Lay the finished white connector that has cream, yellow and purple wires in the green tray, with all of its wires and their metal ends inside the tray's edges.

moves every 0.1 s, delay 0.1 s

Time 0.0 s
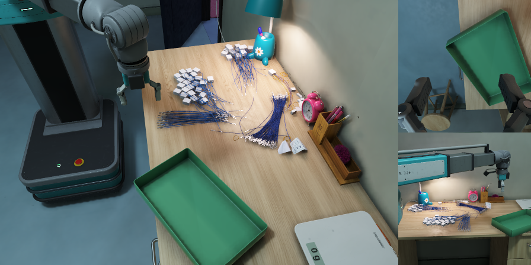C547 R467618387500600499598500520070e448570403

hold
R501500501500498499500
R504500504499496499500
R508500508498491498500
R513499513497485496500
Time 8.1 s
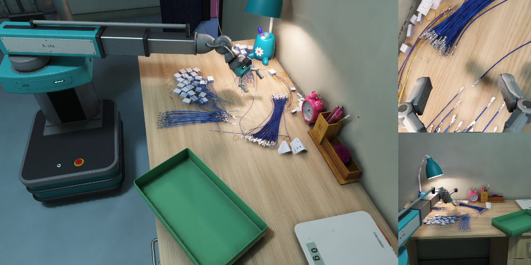C547 R556676477564565459427535441067e498644497

R520500533495503503500
R523500537495503504488
R526501538495503505500
R528501535496503506492
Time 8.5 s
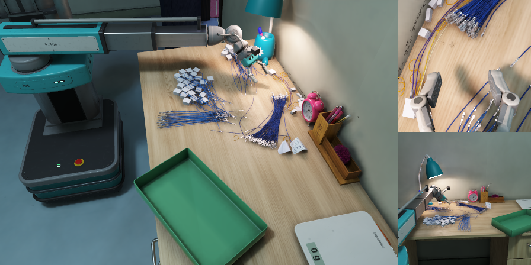C547 R564676492559564452423527442047e508645512

R530503529497503506500
R530504522499503507500
R526505516500503507500
R521504512500502506500
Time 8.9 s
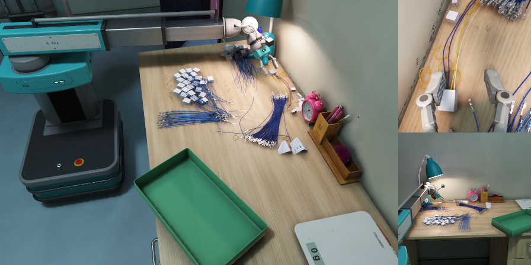C547 R577678504550568446418517445042e525645526

R514502507500501504500
R509502504500500503497
hold
R501500501
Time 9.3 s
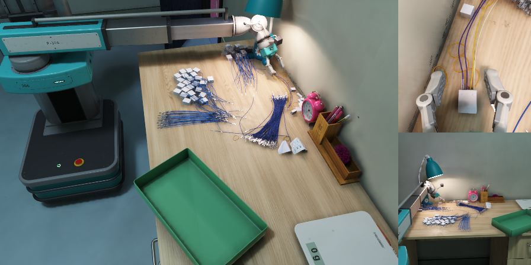C547 R582679507546570445417512446041e535645530

hold
hold
hold
hold
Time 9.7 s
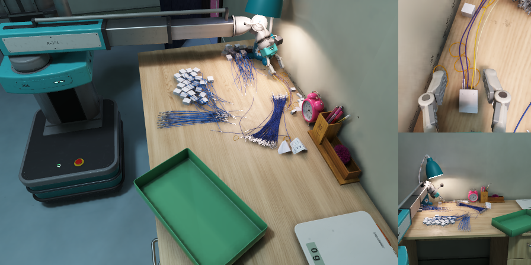C547 R582679508546570445417512446039e535645530

R499502501501501501500
R498504503502501503500
R497507505504501506500
R496509507505501508500
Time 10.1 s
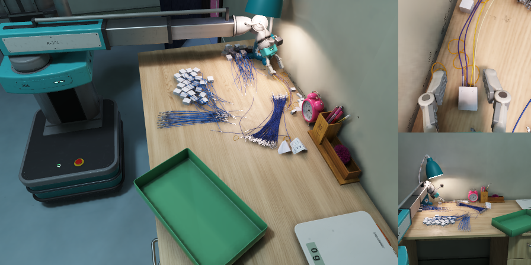C547 R582680508543573446416511447039e535645531

R496510508506501509500
R496509508506502509497
R496508507505502508500
R497506506504501506500
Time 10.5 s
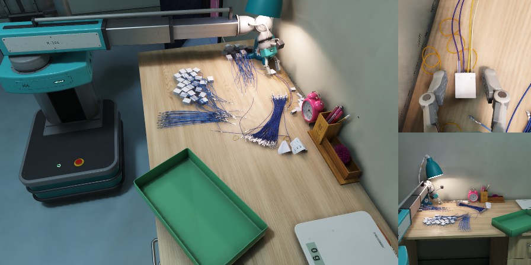C547 R580684512531582451414503450036e539645531

R498504504503500504500
R499502502502500503500
hold
R500500500
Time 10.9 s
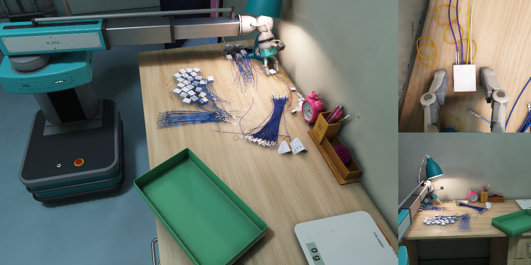C547 R579686513526585454413500450036e541645532

R500500500500500500479
hold
hold
hold
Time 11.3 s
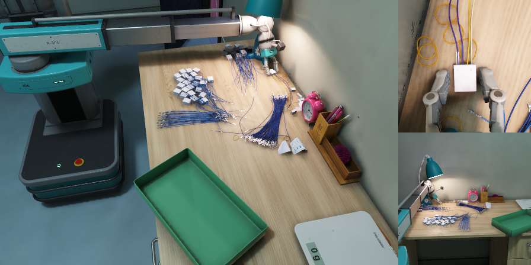C547 R579686513526585454413500450029e541645532

hold
hold
hold
hold
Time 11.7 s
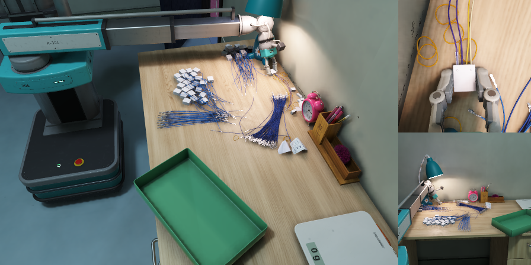C547 R579686513526585454413500450022e541645532

R499500500500500500490
hold
hold
hold
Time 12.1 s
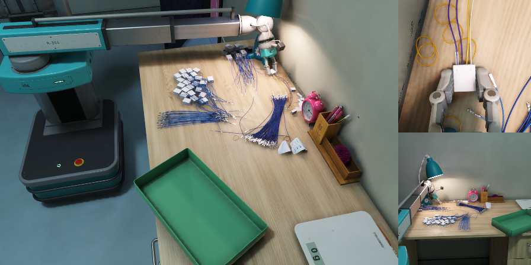C547 R579686513526585454413500450022e541645532

hold
hold
R500499500500500498500
R500498500500499496500
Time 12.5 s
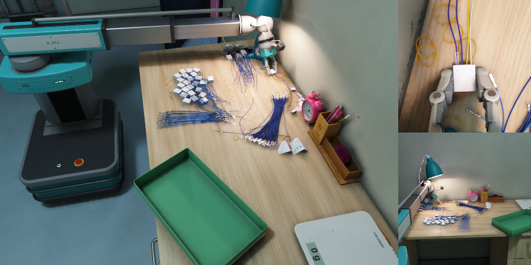C547 R579686513527585454413500450022e541645532

R500495499499498493500
R500493498499498489500
R500489498499497485500
R500486498498496483500
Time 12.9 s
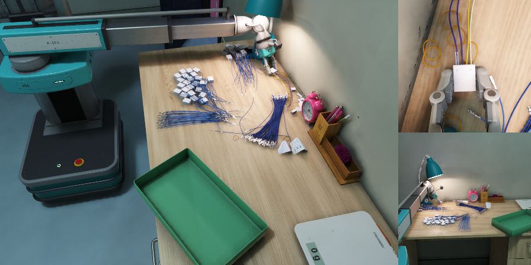C547 R579684513539580455415511448022e536645531

R500483497496496482500
R499480496495497483500
R498477494492498483500
R497475492490499484500
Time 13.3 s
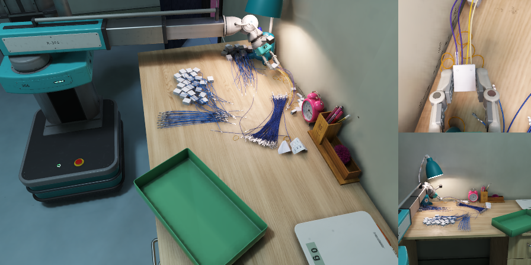C547 R579676511560565453424529442022e525645530

R490475486490499486500
R481478480491499488500
R470485475494500492500
R462493472
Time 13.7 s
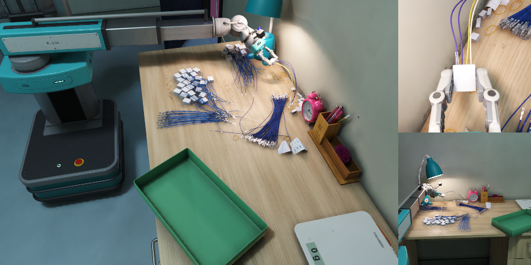C547 R573667504572545447431536437022e515645528

R458497469
R458499470
R462500473
R468501477
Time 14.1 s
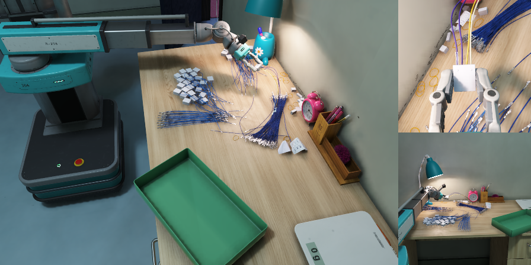C547 R556666491572543447432536437022e497644516

R478500484
R487500490
R494500496
hold
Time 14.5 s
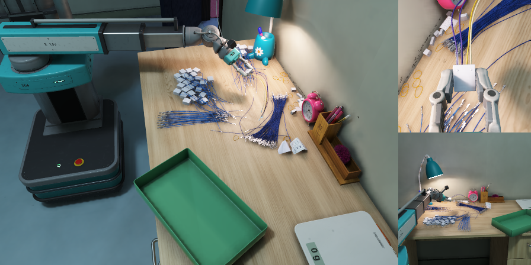C547 R547666484572544447431536437022e487644510

hold
hold
hold
hold
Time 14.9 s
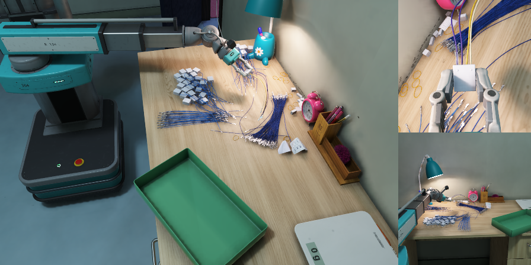C547 R547666484572544446431536437022e486644510

hold
R500499500
R500495500e500496500
R500489500e500490500
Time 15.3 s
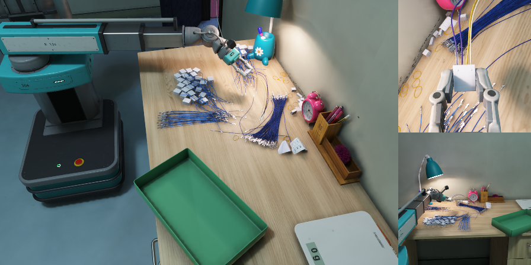C547 R547666484572543446431536437022e486644510

R500483500e500484500
R500478500e499480500
R500473500e499478501
R500471500e498478501
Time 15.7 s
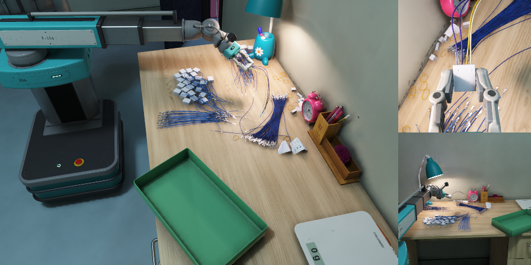C547 R547658485572543446431536437022e486638510

R500472500e498478501
R500473500501500501500e499478500
R500474500e499478500
R500475500e499478500
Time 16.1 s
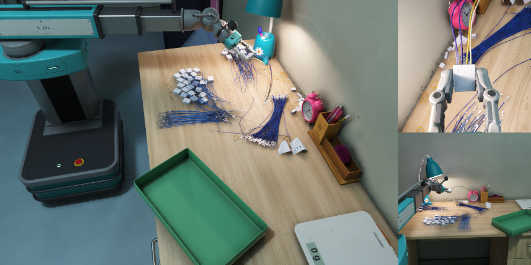C547 R547647485573541446432537437022e486628510

R500474500e499478500
R500474500e499478500
R500474500e499478500
R500475500e500478500
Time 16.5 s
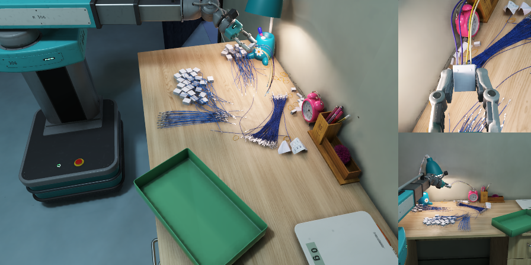C547 R547637485573541446432537437022e486618510

R500475500e499478500
R500474500e499478500
R499475500e499478500
R499476500e499478500
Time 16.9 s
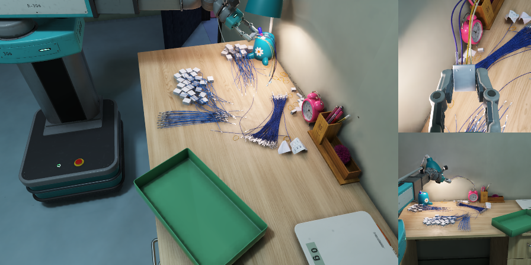C547 R547627485573541446432537437022e486608510

R500479500e501478499
R500485500e501482499
R500492500e501491499
hold
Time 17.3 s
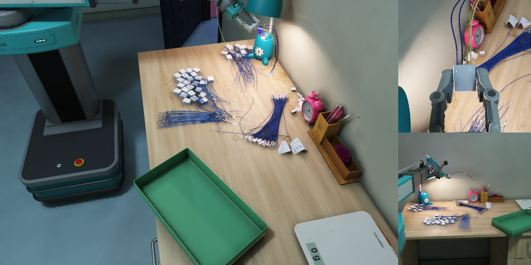C547 R547619485572543446431536437022e486599510

hold
hold
hold
hold
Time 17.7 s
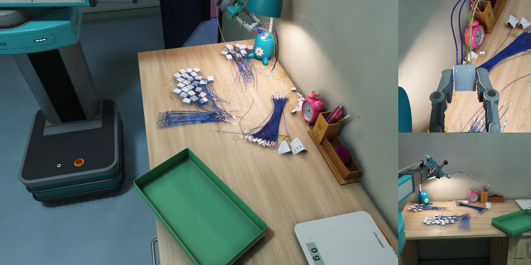C547 R547619485572543446431537437022e486598510

hold
hold
hold
hold
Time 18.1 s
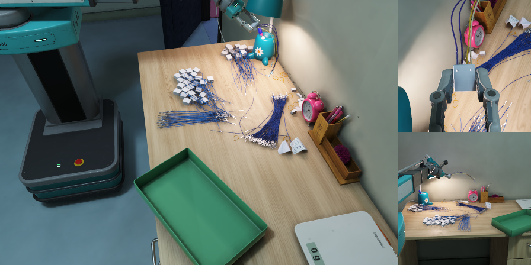C547 R547619485572543446431537437022e486598510

R500500499
R498501496500500501500
R496504491501500503500
R491507482502500505500
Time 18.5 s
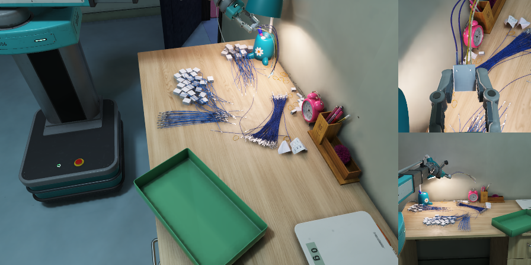C547 R547620483572544446431536437022e486598509

R487511473503500507500
R482514463504500510500
R479517455505500512500
R477518452506500513500
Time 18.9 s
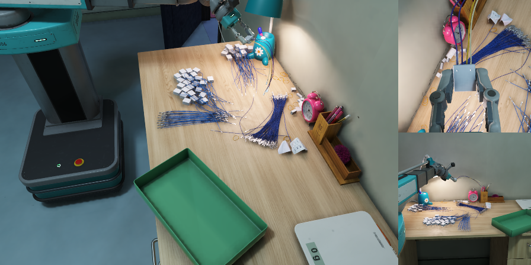C547 R541625470566555448427530438022e484598498

R476518452506500513500
R476517451505500513500
R476515451505500513500
R476513451505500512500
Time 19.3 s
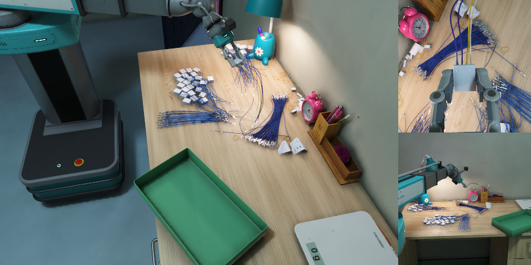C547 R531632448554570453422520440022e480598478

R476511450504499511500
R476510450503499509500
R476509450503499508500
R476506449502499507500
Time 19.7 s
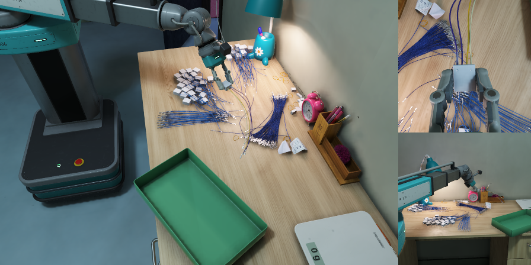C547 R521637426543580458421511440022e477598456

R477504449502499506500
R476503450501499506500
R476503449500499505500
R476502449500499504500
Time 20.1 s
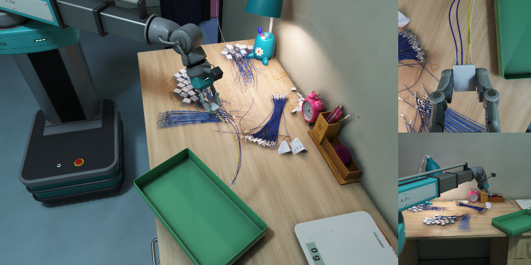C547 R511639403536585461421505439022e472598435

R477502450500498503500
R478501453501498502500
R480501457500499502500
R484501465500499502500
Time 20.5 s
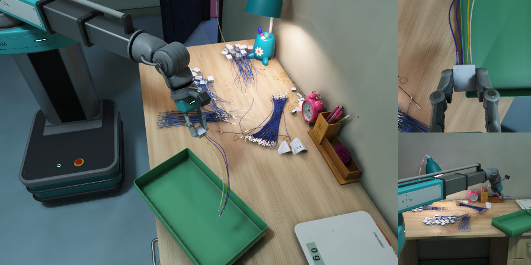C547 R502640381533587463423502437022e465598415

R488501473500499502500
R491500482
R495500489
hold
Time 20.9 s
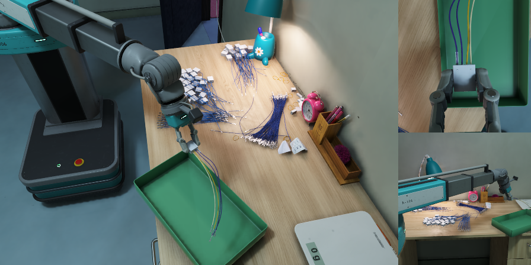C547 R497641370531587463423501436022e461598404

R499500499
hold
hold
hold
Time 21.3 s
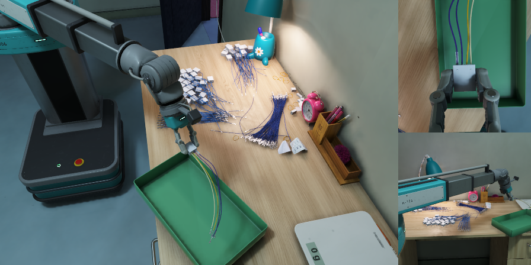C547 R497641370531587463423500436022e461598403

hold
hold
hold
hold
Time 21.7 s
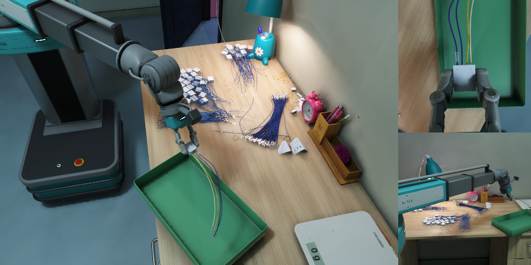C547 R497641370531587463423500436022e461598403

hold
hold
hold
hold
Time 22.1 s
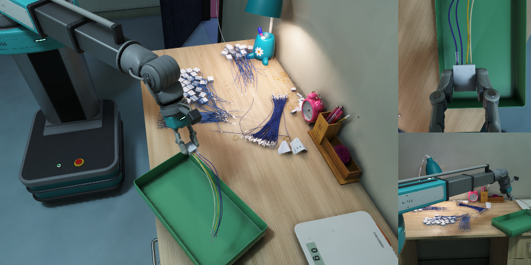C547 R497641370531587463423500436022e461598403

hold
hold
R500501500
R500504500
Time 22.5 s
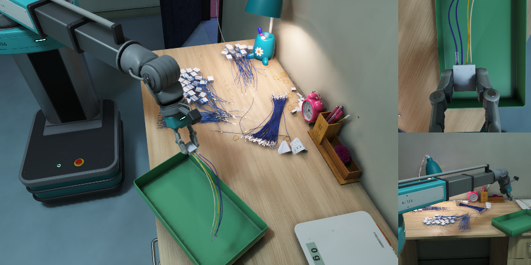C547 R497641370531587463423500436022e461598403

R500509500e501509500
R500514500e501514500
R500520500e501518499
R500525500e502522498
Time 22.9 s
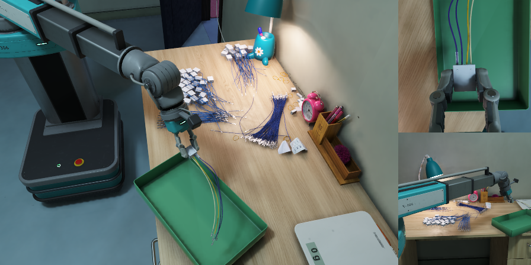C547 R497645370531587463423500436022e461602403

R500529500e503522497
R500528500e502522498
R500528500e502522499
R500527500e501522500
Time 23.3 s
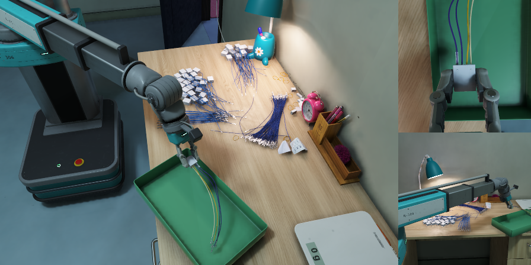C547 R497656370530588464423500436022e461612402

R500528500e501522499
R500527500e501522500
R500527500498500499500e501522500
R500526500e500522500
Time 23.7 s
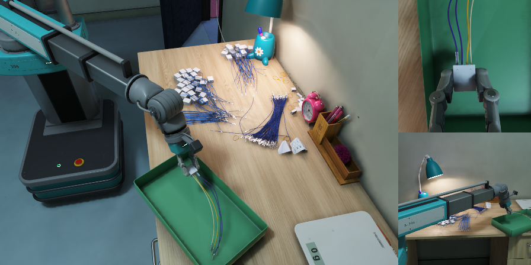C547 R497666369530588464423500436022e462622402

R500526500e500522500
R500527500e500522499
R500527500e500522499
R500527500e500522500
